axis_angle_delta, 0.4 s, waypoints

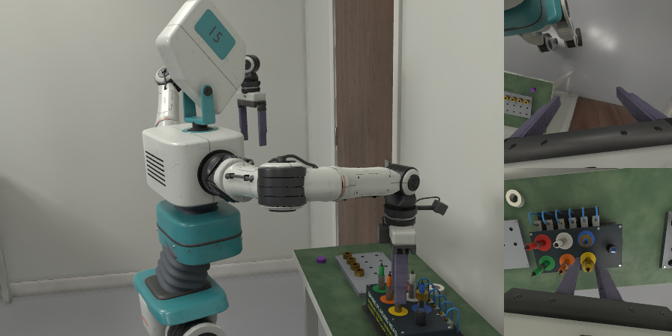R 307 -524 111, 0 0 -100, -57 -82 0, 35. L 360 255 343, 0 0 -100, 0 100 0, 128. Base. Camera -417 -1294 652, 43 87 -23, 89 -45 -5

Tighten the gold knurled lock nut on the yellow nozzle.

right position: 0.0 -0.1 0.0; rotation: 0.01 0.00 1.00 51.2
left position: 0.0 0.0 0.0
base: 0.0 0.0 0.0
